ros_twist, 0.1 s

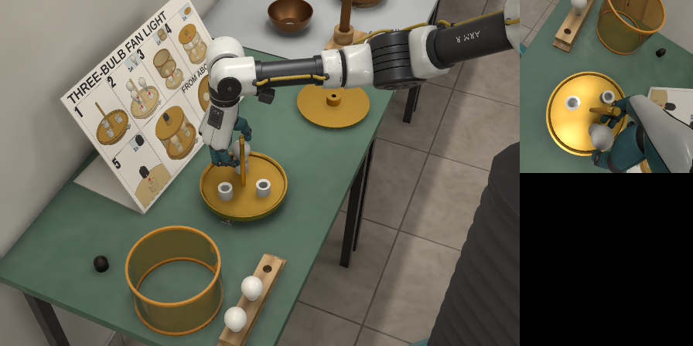R 376 -559 100, -44 -17 -88, 78 42 -47, 42, tips 15 18 125, 24 76 125, 6 75 125, -10 40 66, -22 39 59. Base. Camera 731 347 1115, -27 -61 -75, -91 41 -1

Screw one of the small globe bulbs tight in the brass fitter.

twist: {linear: {x: 0.000, y: 0.000, z: 0.000}, angular: {x: 0.00, y: 0.00, z: 0.00}}
gripper: {position: 0.043}
thumb: {thumb_x: 0.000, thumb_y: 0.000, thumb_z: 0.000}
index: {index_x: 0.000, index_y: 0.000, index_z: 0.000}
middle: {middle_x: 0.000, middle_y: 0.000, middle_z: 0.000}
ring: {ring_x: 0.000, ring_y: 0.000, ring_z: 0.000}
little: {little_x: 0.000, little_y: 0.000, little_z: 0.000}
cmd_vel: {linear: {x: 0.000, y: 0.000}, angular: {z: 0.00}}
